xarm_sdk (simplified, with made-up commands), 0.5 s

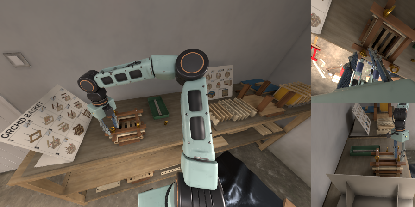R 396 273 165, 0 0 -100, 71 -71 0, 42. Base. Camera 3 116 629, 75 -17 -64, -22 -98 0
arm.set_servo_cartesian([396.2, 272.7, 165.0, -179.9, 0.0, 45.0])
arm.set_gripper_position(259)
base.move(0.0, 0.0, 0.0)

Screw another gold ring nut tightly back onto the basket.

arm.set_servo_cartesian([396.1, 273.1, 165.1, -179.9, -0.1, 55.8])
arm.set_gripper_position(2)
